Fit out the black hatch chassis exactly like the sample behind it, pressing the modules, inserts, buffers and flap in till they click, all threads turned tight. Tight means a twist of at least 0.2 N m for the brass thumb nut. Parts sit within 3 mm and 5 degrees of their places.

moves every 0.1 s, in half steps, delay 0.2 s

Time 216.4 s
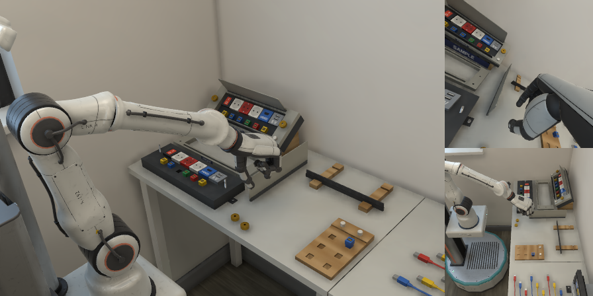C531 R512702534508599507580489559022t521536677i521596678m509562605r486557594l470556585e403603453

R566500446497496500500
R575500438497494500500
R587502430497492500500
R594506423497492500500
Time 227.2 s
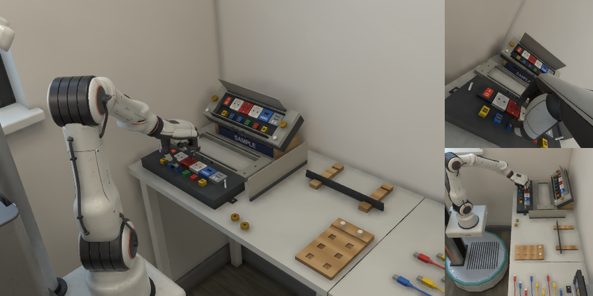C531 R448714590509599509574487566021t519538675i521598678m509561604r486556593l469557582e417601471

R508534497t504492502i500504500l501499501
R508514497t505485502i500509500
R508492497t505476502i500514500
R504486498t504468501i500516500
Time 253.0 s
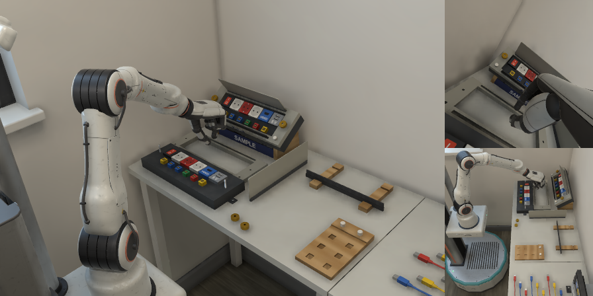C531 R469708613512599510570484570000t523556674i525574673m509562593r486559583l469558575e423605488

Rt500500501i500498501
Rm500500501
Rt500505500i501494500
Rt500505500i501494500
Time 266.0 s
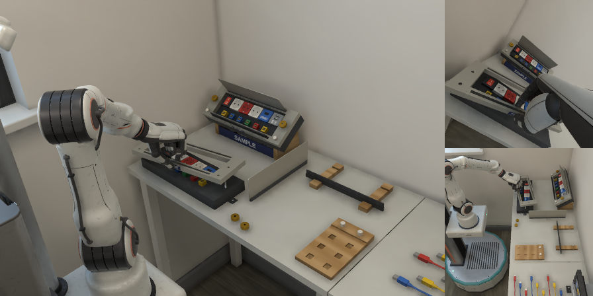C531 R440709577512599508573485567000t514554674i524588677m509564589r486561580l469559572e417602454

R499498502504516498500t516540481
R499498502505520497500
R499496502505520497500
R497498500504516498500
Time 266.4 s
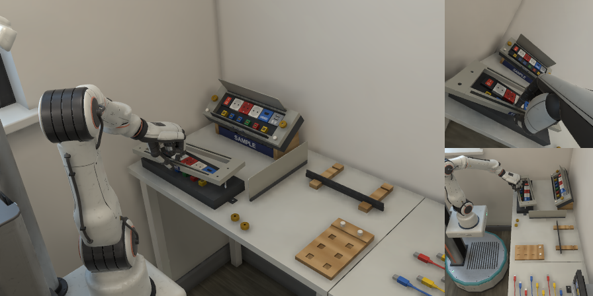C531 R440709577513599509577484561000t515554674i524588677m509564589r486561580l469559572e417601457

R500498500501510498500
hold
hold
hold
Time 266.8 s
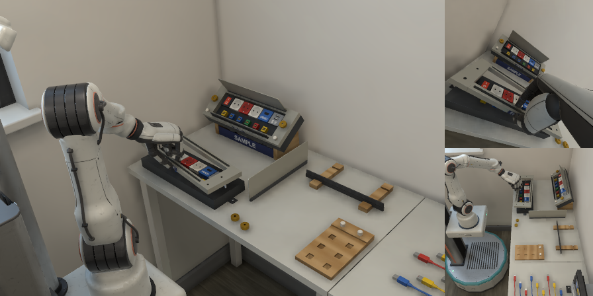C531 R440709578515598509583483553001t517554675i523588677m509564589r486561580l469559572e417601460

hold
hold
hold
R500496497501498498500
R501496498500496497500
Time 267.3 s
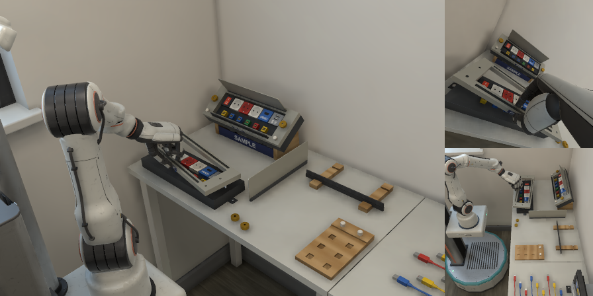C531 R440709577515598509583483553001t518554675i523588677m509564589r486561580l469559572e417601460

R501498498498496499500
R501498498498496499500
R503498497498494499500
R503496497498494499500
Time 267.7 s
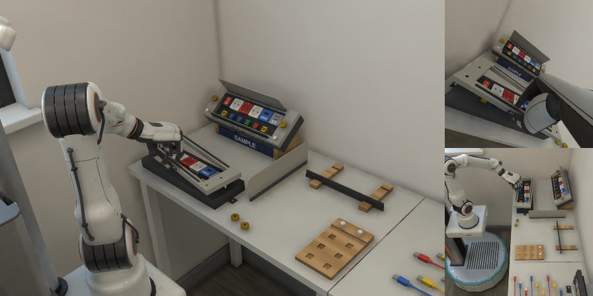C531 R440709577515599508581483556001t518554675i523588677m509564589r486561580l469559572e417601460

R503496497500496497500
R501496498500496497500
hold
hold
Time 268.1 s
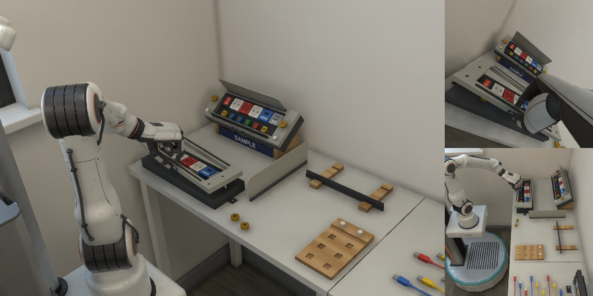C531 R440709577516599507579483559001t518554675i523588677m509564589r486561580l469559572e417601459

hold
hold
hold
hold
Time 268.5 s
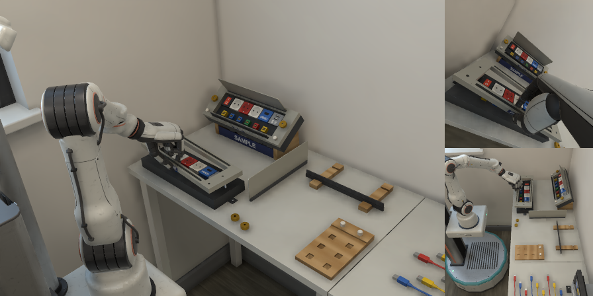C531 R440709577516599507579483559001t518554675i523588677m509564589r486561580l469559572e417601459

hold
hold
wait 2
R501492498
R500488497
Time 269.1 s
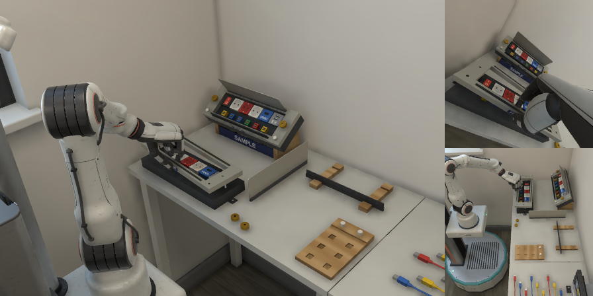C531 R440709577516599507579483559001t518554675i523588677m509564589r486561580l469559572e417601459

R500486497
R500486497
R501488498
hold
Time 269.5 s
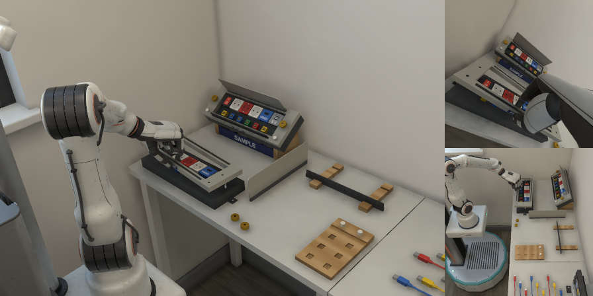C531 R440707577516599507579483559001t518554675i523588677m509564589r486561580l469559572e417601458

R501496498500498497500
R501496498500496497500
R501496498498494499500
R501498498498494499500
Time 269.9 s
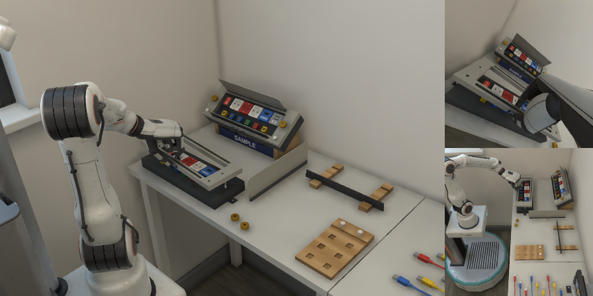C531 R440707577516598506578483560001t518554675i523588677m509564589r486561580l469559572e417601458

R501496498500494497500
hold
R501496498501498498500
hold
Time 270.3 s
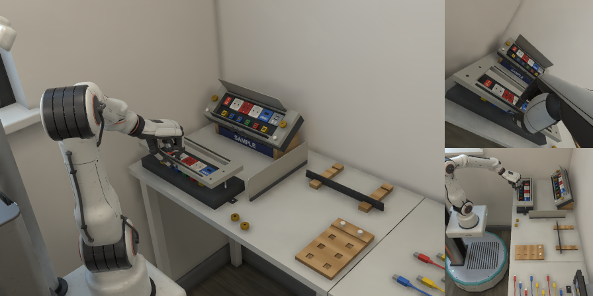C531 R440707577517598506575483564001t518554675i523588677m509564589r486561580l469559572e417601457

hold
hold
R501500498
R501504498t511540481
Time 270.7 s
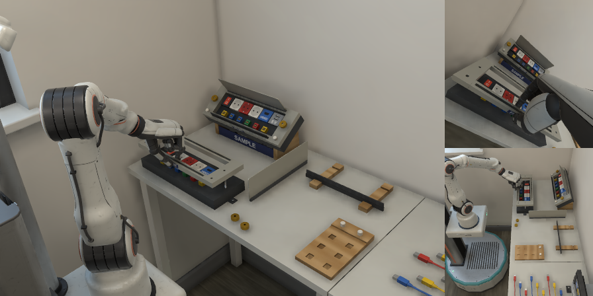C531 R440707577517598506575484564001t518554675i523588677m509564589r486561580l469559572e417601457

R500508497
R500510497
R501510498
R501508498
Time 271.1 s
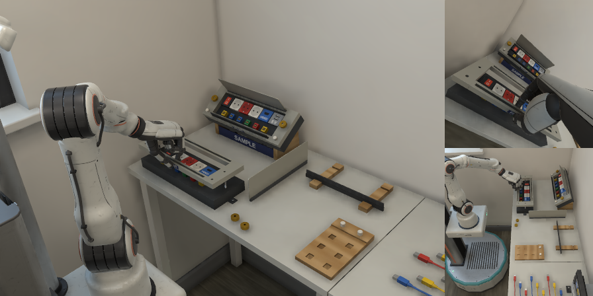C531 R440709577517598506575483564001t517554675i523588677m509564589r486561580l469559572e417601458

R501506498
R501506498
R500506497
R500508497
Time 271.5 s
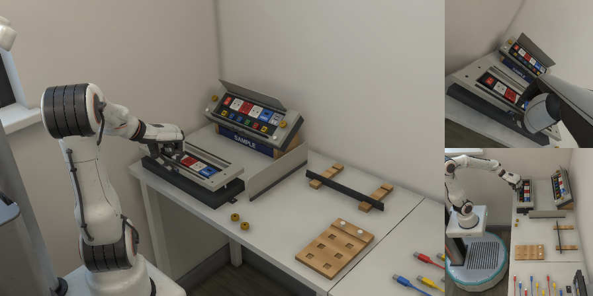C531 R440711577517598506575483564001t517554675i523588677m509564589r486561580l469559572e417601460

R500510497
R501512498500500500500
hold
hold
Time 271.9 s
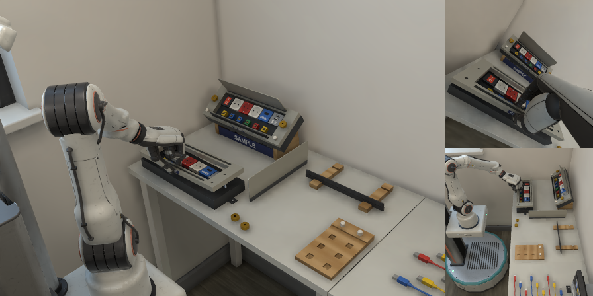C531 R440714577517598506575483564001t517554675i523588677m509564589r486561580l469559572e417601461

hold
hold
R501504498
R500510500503500497500
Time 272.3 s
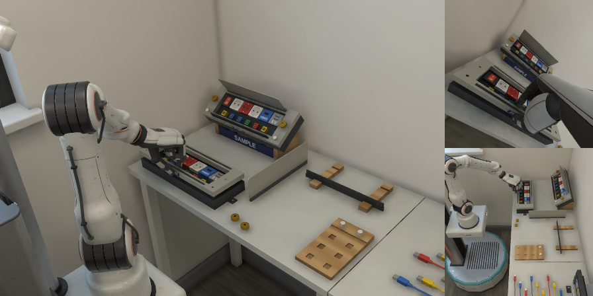C531 R440715577516599505575484564001t517554675i523588677m509564589r486561580l469559572e417601461

R500512500
R500508497501500498500
hold
R501498498
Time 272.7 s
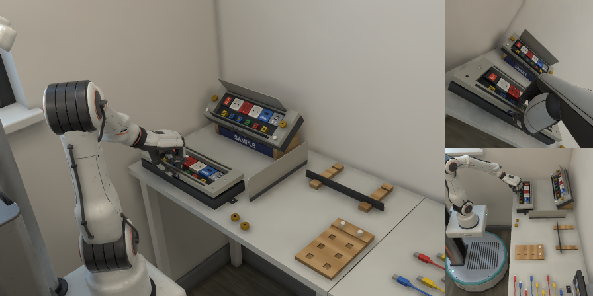C531 R440717577517598506575483564001t517554675i523588677m509564589r486561580l469559572e417601464

hold
hold
R503502497500500500500t509531488i505467486
Rt503511497i501488497
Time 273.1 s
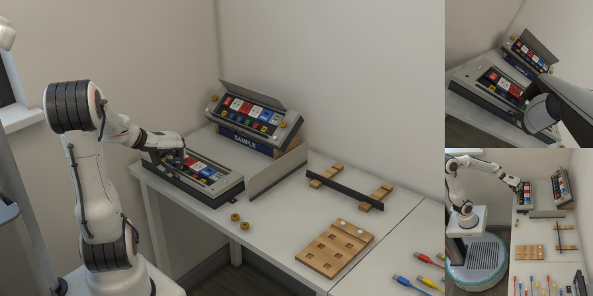C531 R440717577517598506575483564001t517554675i524588677m509564589r486561580l469559572e416601464

R501502498t499500500i499501500
R500504500t497499500i496501500
R503496497t499499499i498502499
R503484497t500499499i499502500
